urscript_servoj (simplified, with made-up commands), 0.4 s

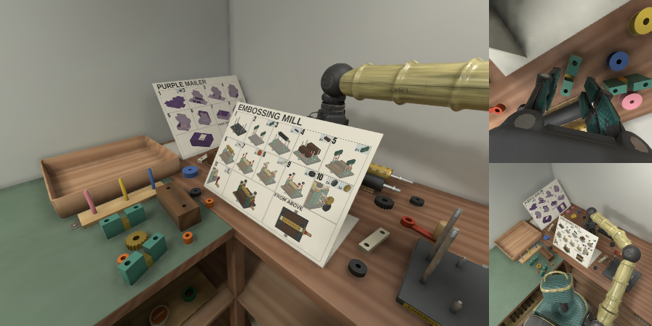R joints 123 6 71 74 126 85 -61, 768 170 104, -1 1 -100, 84 54 0, 45. Torso joints 404. Base. Camera 127 50 407, 74 48 -47, 55 -84 0
servoj([2.1437, 0.0999, 1.2308, 1.2997, 2.1998, 1.4921, -1.0701])
rq_move(153)
set_torso([0.404])
set_base([0.000, 0.000, 0.0000])

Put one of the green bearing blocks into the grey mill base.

servoj([2.1358, 0.1007, 1.2251, 1.3107, 2.1937, 1.4778, -1.0558])
set_base([0.000, 0.000, -0.0001])
